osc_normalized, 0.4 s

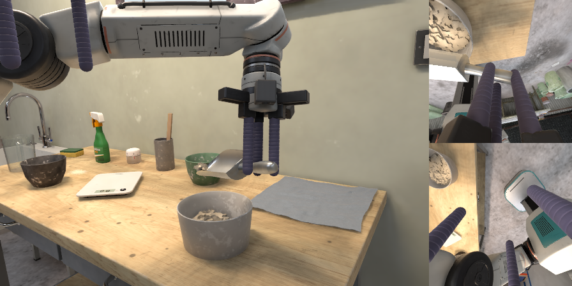R 431 60 366, 0 0 -100, 0 -100 0, 116. L 735 89 189, -18 -28 -94, 68 -73 9, 32. Camera 523 -345 335, 29 94 -20, 95 -31 -5

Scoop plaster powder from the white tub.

[0.001, -0.002, 0.000, 0.000, 0.000, 0.000, -1.00, 0.022, -0.011, 0.078, -0.299, -0.046, 0.023, 0.60]
